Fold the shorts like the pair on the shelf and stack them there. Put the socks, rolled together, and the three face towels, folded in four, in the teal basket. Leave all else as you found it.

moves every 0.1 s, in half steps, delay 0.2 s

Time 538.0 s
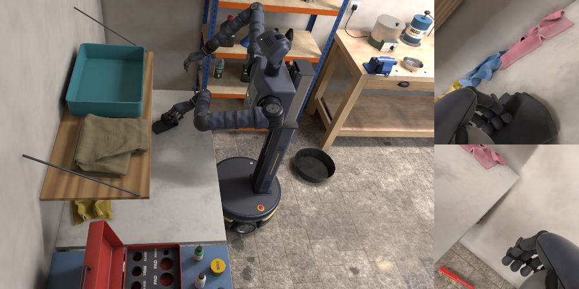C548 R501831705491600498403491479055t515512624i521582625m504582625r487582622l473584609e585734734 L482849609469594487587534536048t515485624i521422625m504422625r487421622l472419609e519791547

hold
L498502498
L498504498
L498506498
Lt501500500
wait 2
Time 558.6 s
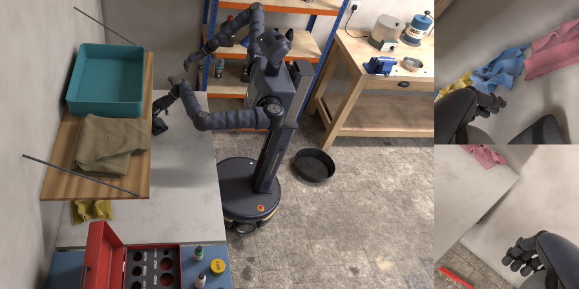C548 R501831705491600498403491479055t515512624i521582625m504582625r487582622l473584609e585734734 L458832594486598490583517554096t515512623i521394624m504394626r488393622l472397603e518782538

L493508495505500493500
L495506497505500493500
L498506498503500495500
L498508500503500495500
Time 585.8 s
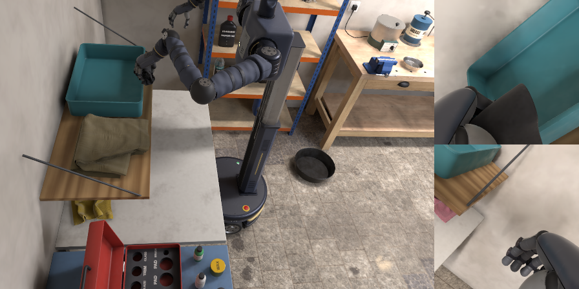C548 R476756703491600498403491480055t515512624i521582625m504582625r487582622l473584609e560659731 L446742559501600500599499514012t518466623i521439625m504439625r487442622l472441609e511701492

L436500485e487496517
L436500485e485496519
L434504483
L430508484
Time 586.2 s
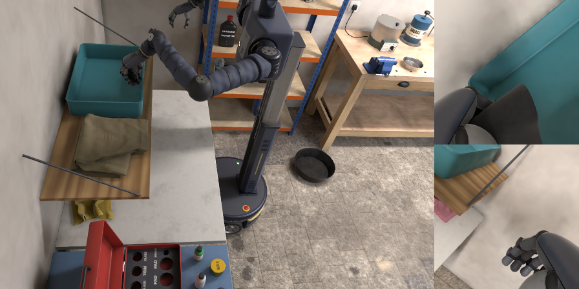C548 R476756703491600498403491480055t515512624i521582625m504582625r487582622l473584609e560659731 L432742556500600500599500512012t518466623i521439625m504439625r487442622l472441609e508700496

L430512482
L432518482
L438524483
L445526486
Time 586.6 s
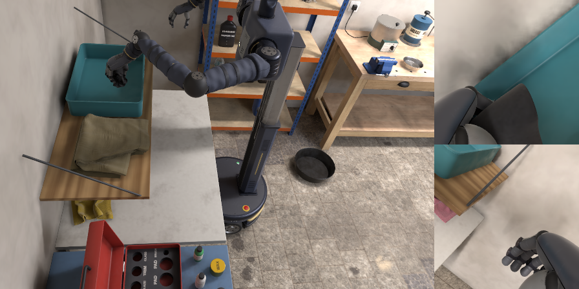C548 R475756703491600498403491480055t515512624i521582625m504582625r487582622l473584609e560659731 L417745553500600500599500512012t518466623i521439625m504439625r487442622l472441609e504702503

L455530490
L466534494
L475544494e491514520
L479552496
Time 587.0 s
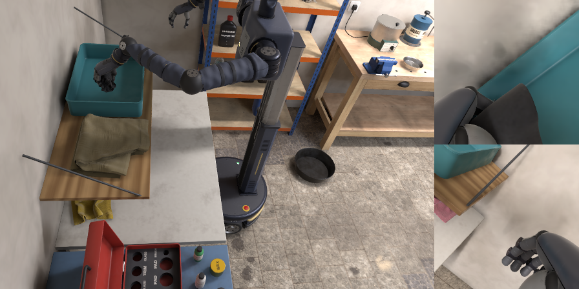C548 R475756703491600498403491480055t515512624i521582625m504582625r487582622l473584609e560659731 L407752550500600500599500512012t518466623i521439625m504439625r487442622l472441609e500705509

L485556495
L491556497
L496548499
L498540500
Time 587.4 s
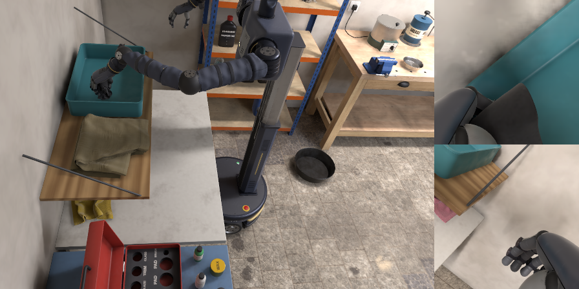C548 R475756703491600498403491480055t515512624i521582625m504582625r487582622l473584609e560659731 L404763549500600500599500512012t518466623i521439625m504439625r487442622l472441609e499710513

L500534500
L502530500
L502520500
L500512500
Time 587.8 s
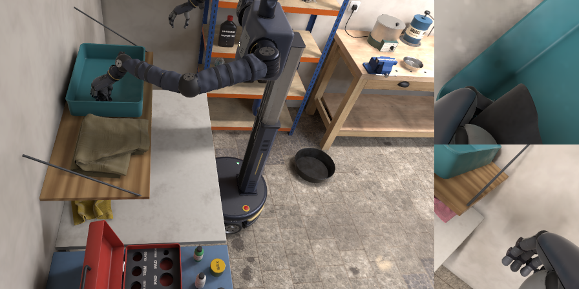C548 R476756703491600498403491480055t515512624i521582625m504582625r487582622l473584609e560659731 L403771549500600500599500512012t518466623i521439625m504439625r487442622l472441609e499714515

hold
hold
hold
hold
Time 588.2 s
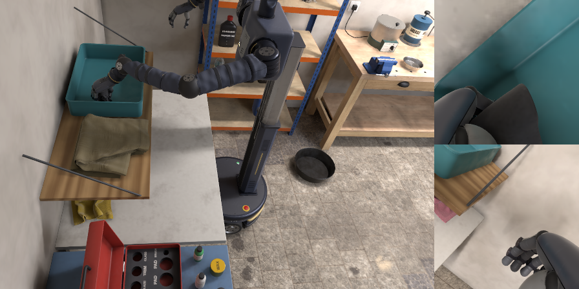C548 R476756703491600498403491480055t515512624i521582625m504582625r487582622l473584609e560659731 L403772549500600500599500512012t518466623i521439625m504439625r487442622l472441609e499715515

hold
L500502500
L500506500
L500508500
L502506500
L502506500
L500506498
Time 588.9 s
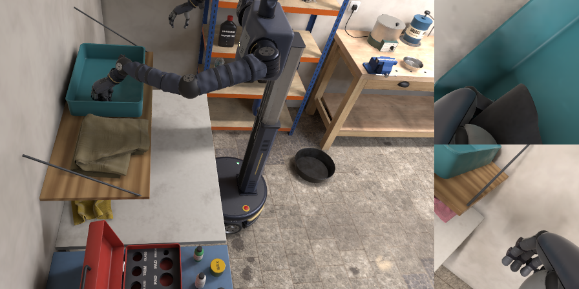C548 R476756703491600498403491480055t515512624i521582625m504582625r487582622l473584609e560659731 L403774549500600500599500512012t518466623i521439625m504439625r487442622l472441609e499715515

L500506498
L500506500
L500508500
L500508500
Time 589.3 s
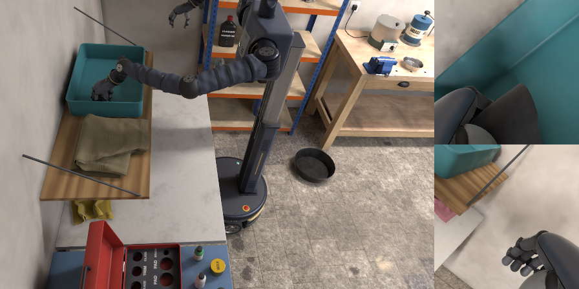C548 R476756703491600498403491480055t515512624i521582625m504582625r487582622l473584609e560659731 L403775549500600500599500512012t518466623i521439625m504439625r487442622l472441609e499716515

L500508500
L500510500
L500512500
L500500500
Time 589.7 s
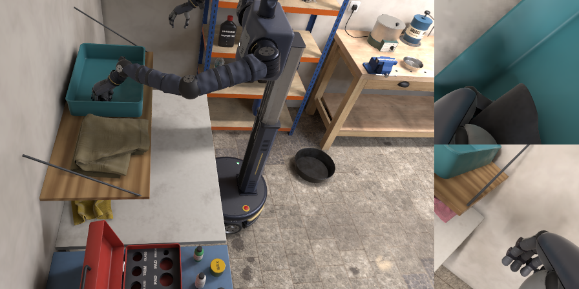C548 R476756703491600498403491480055t515512624i521582625m504582625r487582622l473584609e560659731 L403776549499600500599501512012t518466623i521439625m504439624r487442622l472441609e499716516

hold
hold
hold
hold
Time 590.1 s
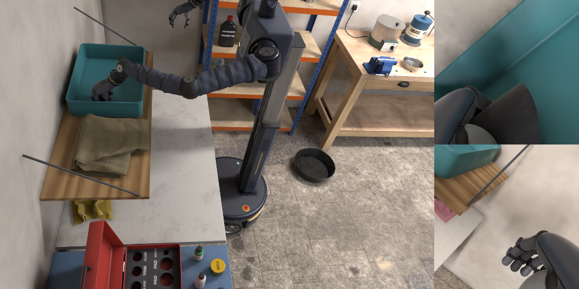C548 R476756703491600498403491480055t515512624i521582625m504582625r487582622l473584609e560659731 L403776549500600500599500512012t518466623i521439625m504439624r487442622l472441609e499716516

hold
hold
hold
hold
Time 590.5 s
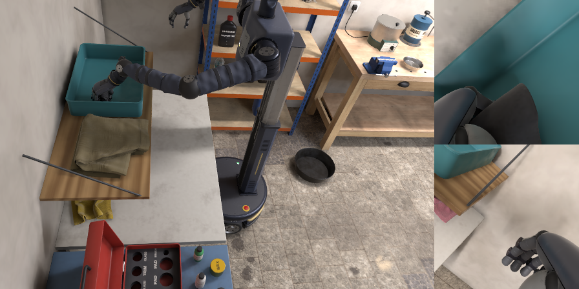C548 R476756703491600498403491480055t515512624i521582625m504582625r487582622l473584609e560659731 L403775549500600500599500512012t518466623i521439625m504439624r487442622l472441609e499716516

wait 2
Lt498501501i500497501m499493501r499492502l499492502
L500502500t497523504i500477503m499480503r500478503l497477501
Lt498538502i500463501m500467502r500463501l499464497
Lt499536499i500465499m500464499r501464498l501472495
Lt500530495i500474496m501469497l502484495
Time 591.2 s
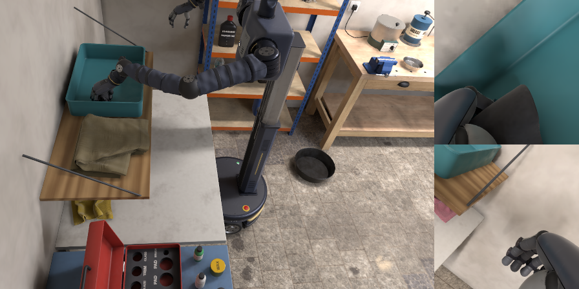C548 R476756703491600498403491480055t515512624i521582625m504582625r487582622l473584609e560659731 L403775549499600500599501512049t515485627i521419628m504422627r487421625l469419611e499716516

Lt500511497i500491498m500478496l502492496
Lt500503499i500498499r500497499
Lt500498501i500503501m500502501
Lt500497501i500499500m500505502r500501499
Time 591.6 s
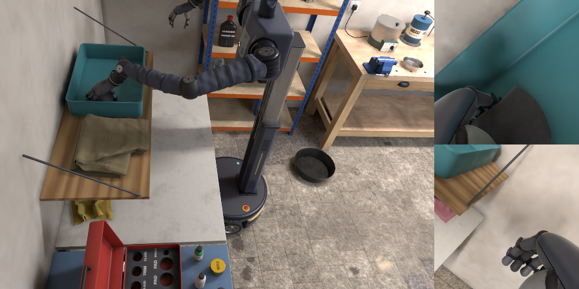C548 R475756703492600498403491480055t515512624i521582625m504582625r487582622l473584609e560659731 L403776549500600500599500512096t515510624i521398625m504390623r488398622l473404606e499716516

Lt500492502i500499500m500507502r500503500l499498499
Lt500488502i500503501m500505501
Lt500486502i500506502m500504501
Li500504501
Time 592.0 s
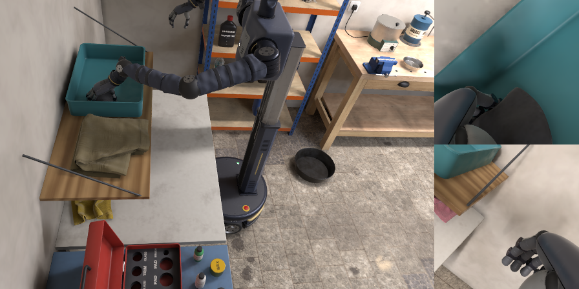C548 R476756703491600498403491480055t515512624i521582625m504582625r487582622l473584609e560659731 L403776549500600500599500512090t515503625i521399626m504396625r488400622l473403606e499716516

Lt500496500r500501500l500498499
Lt500501500i500499500r500502500l500499499
Lt500503499i500498499
Lt500504499
Lt500504499i500498500
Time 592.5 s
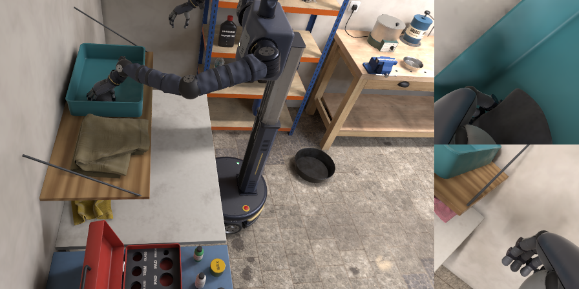C548 R476756703491600498403491480055t515512624i521582625m504582625r487582622l473584609e560659731 L403775549500600500599500512082t515497626i521401626m504398626r488402622l473405607e499716516

Lt500504500m500499500l499497499
Lt500503500
Lr500501500
hold
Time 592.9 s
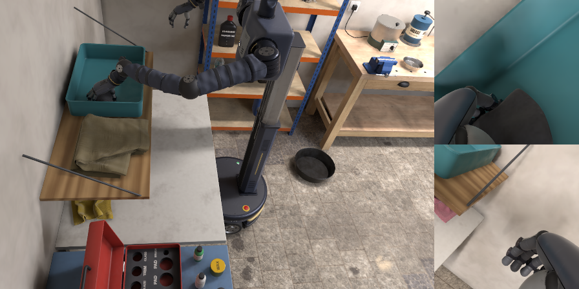C548 R476756703491600498403491480055t515512624i521582625m504582625r487582622l473584609e560659731 L403775549499600500599501512088t515502625i521400626m504398626r488402622l473404606e499716516

hold
Lt500501500
Li500499500
hold
Lt500501499
hold
Lt500499500i500501501
Lt500501500
Lt500505500i500499500r500495500l500496498
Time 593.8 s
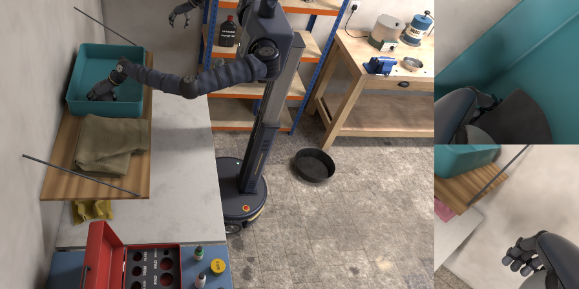C548 R476756703491600498403491480055t515512624i521582625m504582625r487582622l473584609e560659731 L403776549499600500599501512090t515504625i521399626m504398626r488403622l472403606e499716516

Lm500500499
hold
hold
Lr500499500
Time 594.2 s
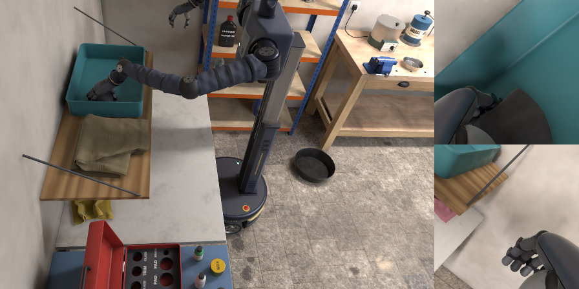C548 R476756703491600498403491480055t515512624i521582625m504582625r487582622l473584609e560659731 L403776549500600500599501512095t515508624i521398625m504398625r488399622l472399604e499716516

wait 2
L500498500
L500494500m499499501
L500486500
L500480498m500500501
L500474498m500501500
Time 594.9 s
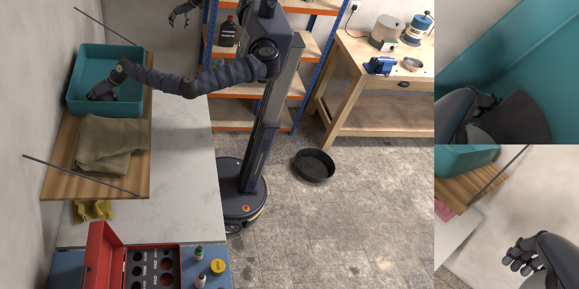C548 R476756703491600498403491480055t515512624i521582625m504582625r487582622l473584609e560659731 L403775549500600500599500512095t515508624i521398625m504398625r488398622l472399604e499716515

L500470500
L500468500
L500468500502502498500
L502464500
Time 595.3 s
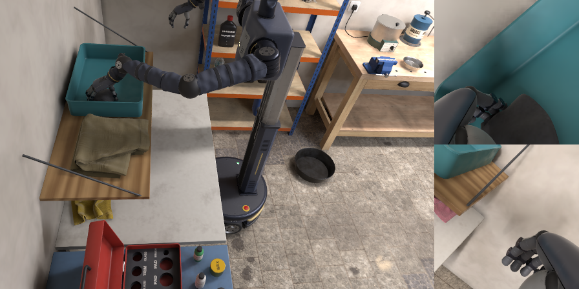C548 R476756703491600498403491480055t515512624i521582625m504582625r487582622l473584609e560659731 L403769549500600500599500512095t515508624i521398625m504398626r488398622l472399604e499713514

L504458501500500500500
L509456503
L511454504
L515454503
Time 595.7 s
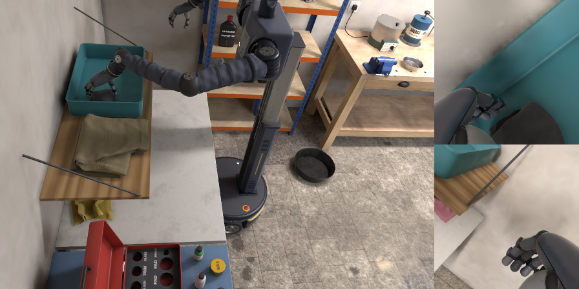C548 R475756703491600498403491480055t515512624i521582625m504582625r487582622l473584609e560659731 L404761549500600500599500511095t515508624i521398625m504398625r488398622l472399604e499710513

L519456505e507472481
L527458505
L534458506
L529468505
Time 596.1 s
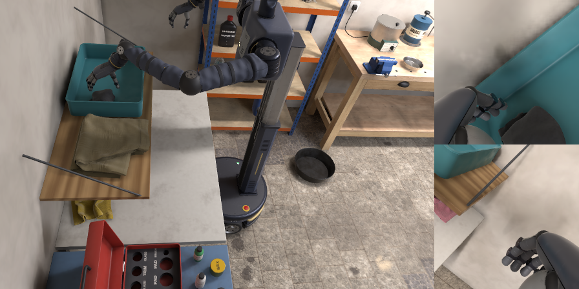C548 R476756703491600498402491480055t515512624i521582625m504582625r487582622l473584609e560659731 L407752550500600500599500511095t515508624i521398625m504398625r488398622l472399604e501705509

L521480502
L511492502
hold
hold
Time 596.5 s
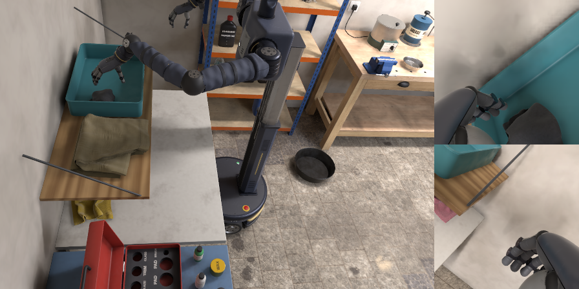C548 R476756703491600498403491480055t515512624i521582625m504582625r487582622l473584609e560659731 L413746551500600500599500511095t515508624i521398625m504398625r488398622l472399604e502703505

L500500500
hold
Rt500505500i500495500m500495500r500495500l500496500 L502498500t500492500i500507500m500507500r500507500l500506503
R500498498 L502498500t500487500i500511500m500512500r500511500l500509504
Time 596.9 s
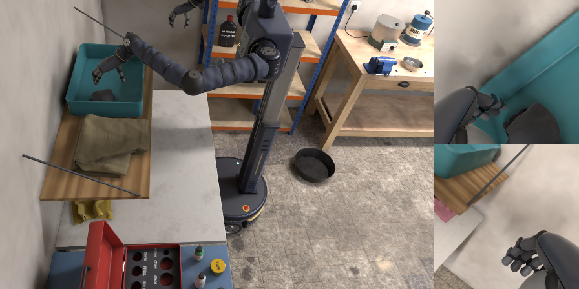C548 R475756703491600498403491480055t515512624i521582625m504582625r487582622l473584609e560659731 L413746551500600500599500511095t515508624i521398625m504398625r488398622l472399604e502703505

R497494492t500505500i500495500m500495500r500495500l500496500 L506496501t500488500i500511500m500512500r500511500l500510504
R493490485t500504500i500496500m500496500r500496500l500496500 L513492504t500489500i500510500m500512500r500511500l500510503
R491484475t500504500m500498500 L521486506500502502500t500487500i500511500m500512500r500511500l500512501
R492478465500498502500t500501500m500498500l500498500 L530484511501504504500t500487500i500510500m500512500r500511500l500513501
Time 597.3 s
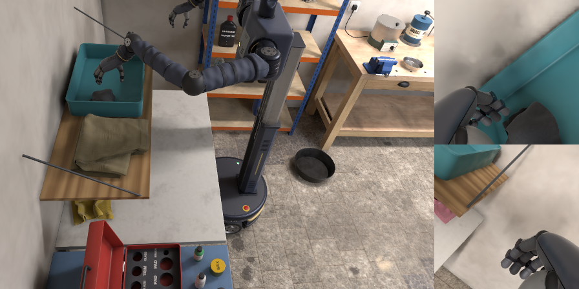C548 R475755701491600498403491480044t515517625i521576625m504576625r488576622l473579609e560659730 L414745552500600500599500511068t515495624i521411626m504412625r488410622l472410609e503702504

R492472457t500506499i500497499m500498499l500499500 L539482515499504504500t500490500i500510500m500507500r500511500l500505500
R489470449499496504500t500501500i501500500m500499500 L546482518499504504500t500498500i500505500m500505500r500505500l500504500
R488470445 L550480519501506504500t500498500i500505500m500503500r500504500
R488470445499496504500t500498500m500501500 L553482523501506504500
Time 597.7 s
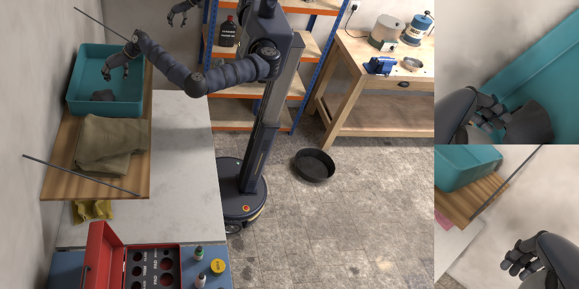C548 R473750693490599498403490478037t515522624i521573625m504574625r488575622l472577609e559659730 L422741555497600500600503509044t515482625i521423626m504423626r488423622l472420609e505702500

R488472445 L551484523499506506500t500493499i500505499m500503499e515490479
R488474445499498504500i499500500 L551488523499506506500t500499500i500502500m500501500
R491476449499496504500 L549490524501504504500i500499500
R492480455 L549492524501504504500i500498500
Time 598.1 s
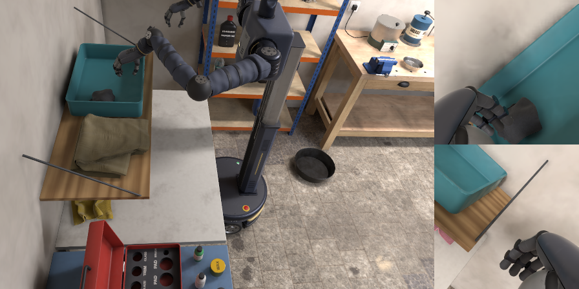C548 R470744681488599497404487476040t515520624i521574625m504574625r488575622l472577609e556663732 L433738560492600500600508504037t515479624i521427625m504426625r488424622l472423609e509700495

R492484457498498502500 L547494522499504504500t500501500
R490486457499498504500 L545496522499506504500
R491486459499496504500e472522505 L543496525501506504500
R493488461499496504500e472514501 L543494527501504504500
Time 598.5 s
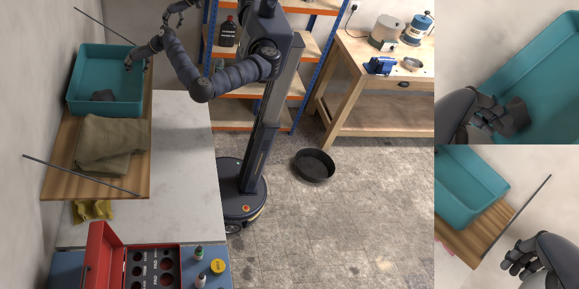C548 R468740671485599496405485474040t515520624i521574625m504574625r488575622l472577609e551668734 L443736565488599500599512501040t515481624i521426625m504426625r488424622l472423609e510701493

R493488459499498504500 L545496526501504504500
R493488459497498505500 L545496526501506506500
R493488461 L545496526501504506500e498494502
R493490463499498504500 L548496528501504506500
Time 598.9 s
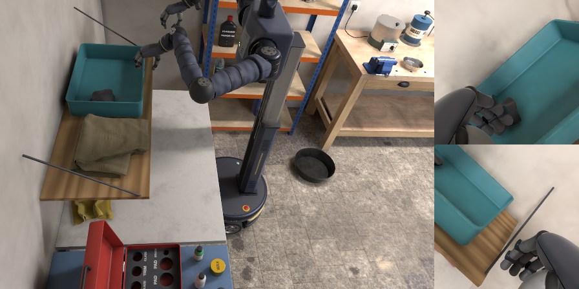C548 R466737662482598495406482472040t515520624i521574625m504575625r488575622l472577609e544670734 L452735571484599501599516497040t515481624i521425625m504426625r488424622l472423609e511701493

R495490462499496504500 L548498530499506506500
R495492462499496504500 L546498530499506504500
R495492462499496504500 L546498532501504504500
R495496462497496505500 L546498532501504506500
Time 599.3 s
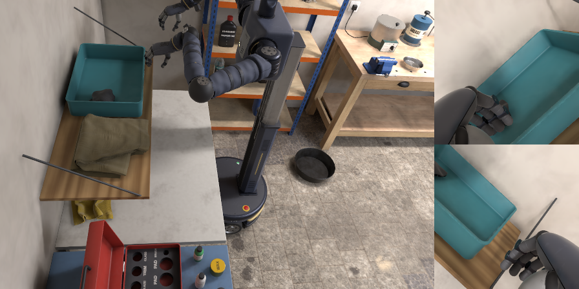C548 R465735654480598494407479471040t515520624i521574625m504575625r488575622l472577609e537666730 L462735577480598501598520494040t515481624i521425625m504426625r488424622l472423609e509701495

R496496468 L542500529501504506500
R496498478498500502500 L530500521501504504500
R498498488500500502500 L516500511
hold
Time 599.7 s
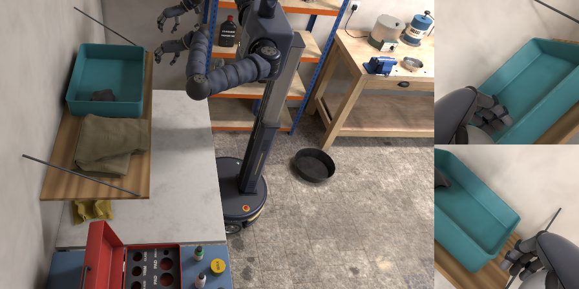C548 R464734647478597492408477469040t515520624i521574625m504575625r488575622l472577609e531663726 L470734583476597503597524491040t515481624i521425625m504426625r488424622l472423609e506702498

L502500502
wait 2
R500502500
R500506500e502510502 L500504498e500498500
R500512500e502516502 L500512498e500504500
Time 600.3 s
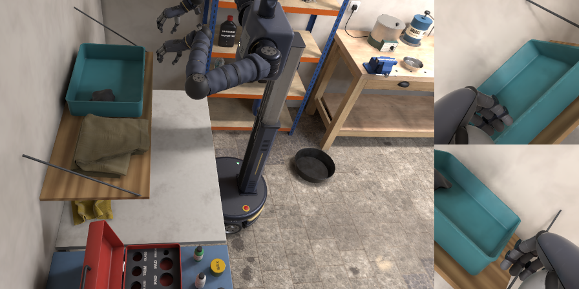C548 R464734647477597492408476469040t515520624i521574625m504575625r488575622l472577609e530663726 L471734584476597503597524491040t515481624i521425625m504426625r488424622l472423609e506702499

R500518500e502520502 L500520500e500516500
R500524500e500524500 L500524500e500526500
R500532500e500532500 L500532500e500532500
R500538500e502538500 L500536500e500538500
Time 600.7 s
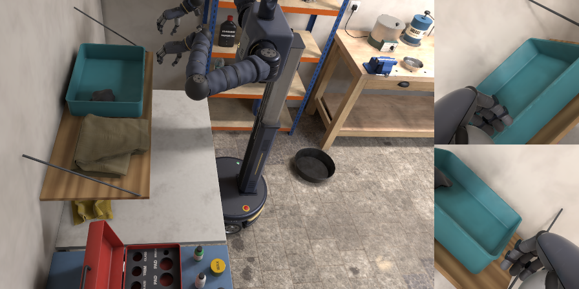C548 R464738647477597492408476469040t515520624i521574625m504575625r488575622l472577609e530667726 L471738584476597503597524491040t515481624i521425625m504426625r488424622l472423609e506705499

R500542500e502544500 L500542500e500544500
R500548500e500548500 L500548500e500548500
R500552500e496550501 L500554500e500552500
R500556500e494552501 L500556500e500552500
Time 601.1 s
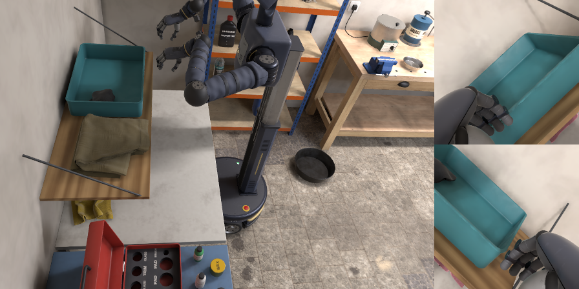C548 R464746647477597492408476469040t515520624i521574625m504575625r488575622l472577609e530676726 L471746584476597503597524491040t515481624i521425625m504426625r488424622l472423609e506714499

R500552498e496548501 L500552500e500548500
R502548500e498546500 L500548500e500548500
R502540500e502542502 L500540500e500542500
R502540500e502542502 L502540500e500540500
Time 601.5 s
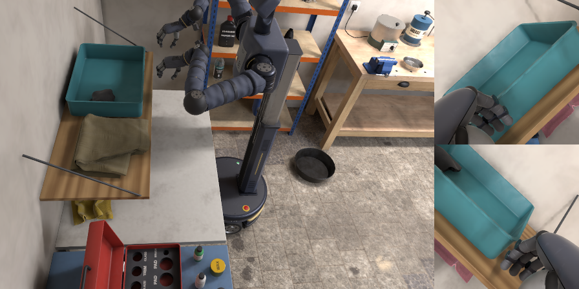C548 R464758647477597492408476469040t515520624i521574625m504575625r488575622l472577609e529687726 L471758584476597503597524491040t515481624i521425625m504426625r488424622l472423609e506725499

R500542500e500542500 L502540500e500542500
R500544500e500542500 L500544500e500544500
R500544500e500544500 L500546498e500544500
R500542500e502544500 L500542498e500544500
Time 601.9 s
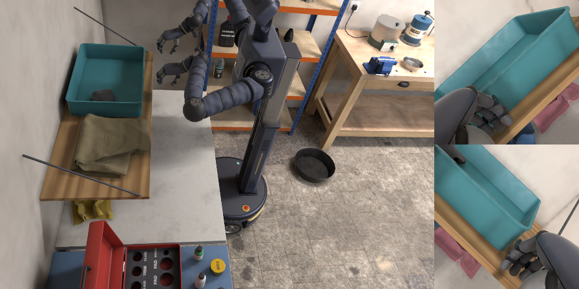C548 R464767647477597492408476469040t515520624i521574625m504575625r488575622l472577609e530696726 L471767584476597503597524491040t515481624i521425625m504426625r488424622l472423609e506734499

R500542500e500544500 L500542500e500544500
R500542500e500542500 L500542500e498542502
R500544500e500544500 L500544500e498544502
R500544500e502544500 L500542500e498544502
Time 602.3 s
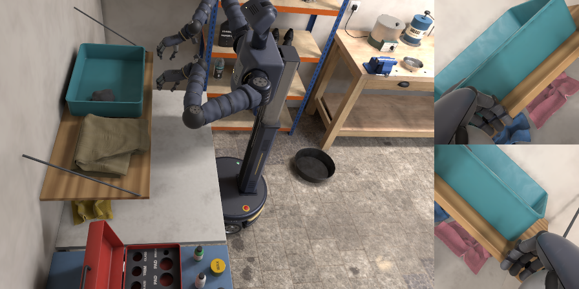C548 R464776647477597493408476469040t515520624i521574625m504575625r488575622l472577609e530706726 L471776583476597503597524491040t515481624i521425625m504426625r488424622l472423609e506743499

R500544500e500546500 L500544500e498544502
R500542500e500544500 L500542500e500542500
R500544500e500544500 L502544500e500544500
R500546500e500546500 L502546500e500546500
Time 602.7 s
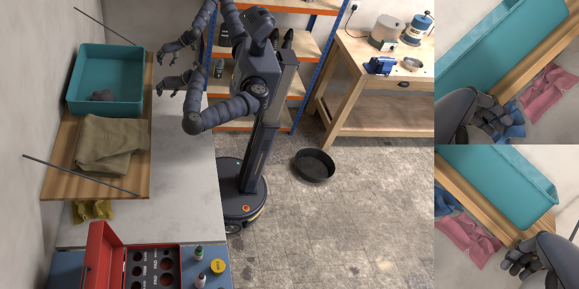C548 R464787647477597493408476469040t515520624i521574625m504575625r488575622l472577609e530715726 L471787584476597503597524491040t515481624i521425625m504426625r488424622l472423609e506753499

R502544500e500544500 L500546500e500546500
R500540500e502540500 L500540500e500542500
R500542500e500542500 L500540500e498542500
R500544500e498544500 L500544500e500544500
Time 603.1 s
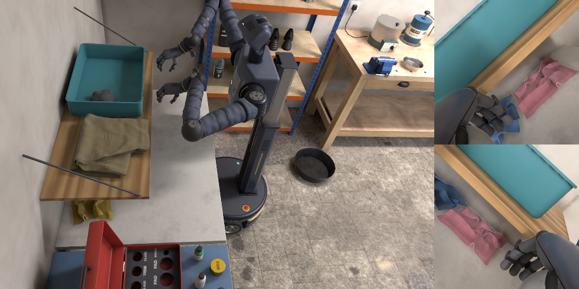C548 R464795647477597492408476469040t515520624i521574625m504575625r488575622l472577609e530725726 L471795583476597503597524491040t515481624i521425625m504426625r488424622l472423609e506762499

R500542498e500542500 L500542500e500542500
R500542500e502542500 L500542500e500542500
R500544500e502546502 L500544500e500544500
R502546500e500548502 L500548500e500546500
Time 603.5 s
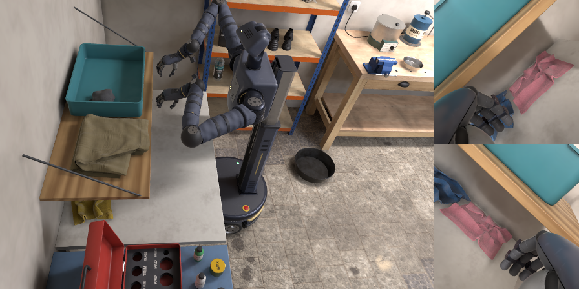C548 R464805647477597492408476469040t515520624i521574625m504575625r488575622l472577609e530734726 L471804584476597503597524491040t515481624i521425625m504426625r488424622l472423609e506771499

R500544500e500544500 L500544500e500544500
R500544500e500542500 L500544500e500544500
R500542500e500542500 L502542500e500544500
R502542500e500542500 L502542500e500542500
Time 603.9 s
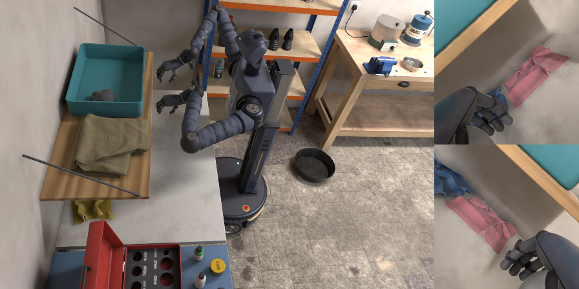C548 R464815647477597492408476469040t515520624i521574625m504575625r488575622l472577609e530744726 L471815584476597503597524491040t515481624i521425625m504426625r488424622l472423609e506781499

R500542500e500542500 L500540500e500542500
R500542500e500542500 L500542500e500542500
R500542500e500542500 L500542500e500542500
R500538500e502540500 L500540500e500540500
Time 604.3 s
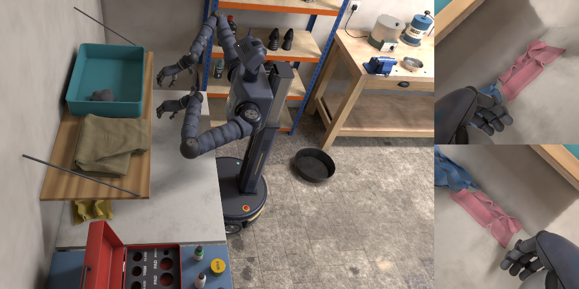C548 R464823647477597492408476469040t515520624i521574625m504575625r488575622l472577609e530753726 L471823584476597503597524491040t515481624i521425625m504426625r488424622l472423609e506790499

R500534500e504538499 L500534500e498538500
R500530500e506534499 L500528500e498534500
R500524500e504526499 L500522500e500526500
R500516500e500518500 L500516500e500516500
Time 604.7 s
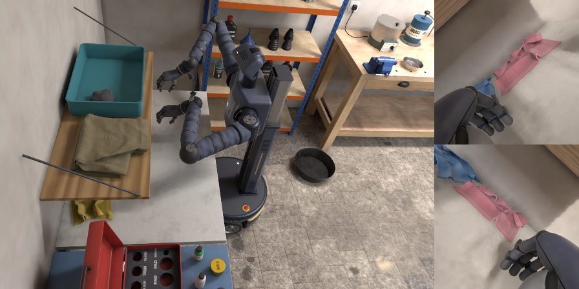C548 R464831647477597493408476469040t515520624i521574625m504575625r488575622l472577609e530761726 L471831584476597503597524491040t515481624i521425625m504426625r488424622l472423609e506798499

R502508500e498510498 L500510500e500508500
R502504500e500504500
Re500502500
hold
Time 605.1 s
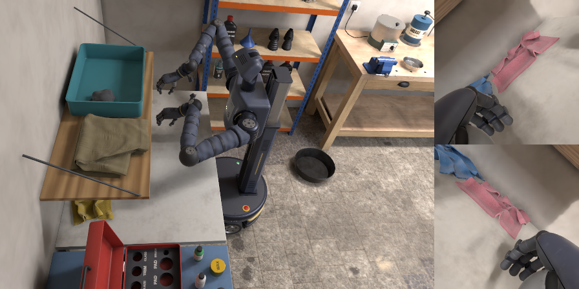C548 R464834647477597493408476469040t515520624i521574625m504575625r488575622l472577609e531763726 L471834584476597503597524491040t515481624i521425625m504426625r488424622l472423609e506801499

hold
hold
Re499532514
Re499556527
Re498558525
